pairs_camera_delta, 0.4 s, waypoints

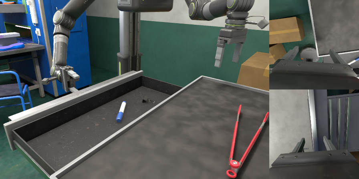R -246 -19 828, 65 32 -69, -2 91 41, 66. L 353 -108 738, -2 91 41, -81 23 -54, 110. Camera 394, 2 -91 -41

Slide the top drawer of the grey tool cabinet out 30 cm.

R: position x=-3 y=-1 z=+2 rotation rx=-0.2 ry=-0.6 rz=-0.2 | L: position x=+0 y=+0 z=-1 rotation rx=-0.1 ry=+0.0 rz=+0.0
